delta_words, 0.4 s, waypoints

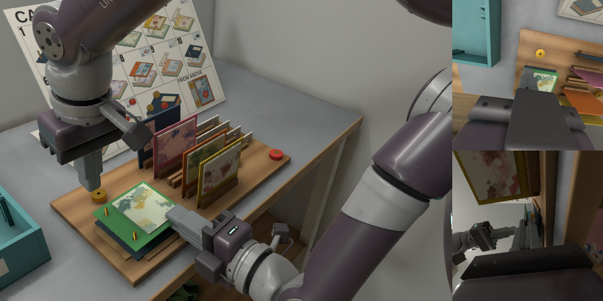R -46 408 384, -77 5 64, 7 100 0, 4. L -173 351 397, -12 99 9, 66 1 75, 0. Base. Camera 450, 4 59 81, 100 -7 0

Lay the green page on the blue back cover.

R up 10 away 1 tipnear 1 tipleft 3 close 4 L left 1 B500500500
